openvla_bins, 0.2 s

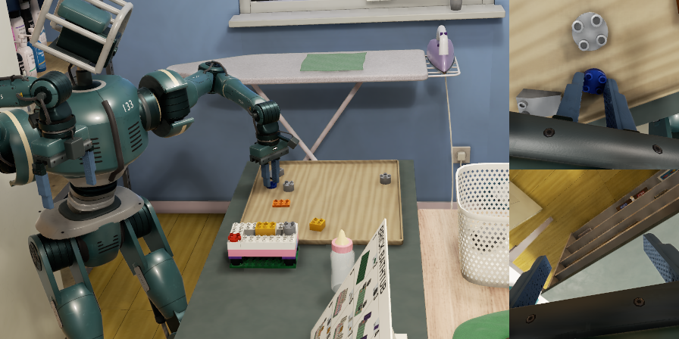R -367 41 1526, 7 92 39, 52 -37 77, 110. L 48 32 2226, 7 91 40, -73 32 -60, 25. Base. Camera 945, -7 -91 -40

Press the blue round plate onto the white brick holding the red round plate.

128 128 128 128 128 128 255 128 128 128 128 128 128 28 128 128 128
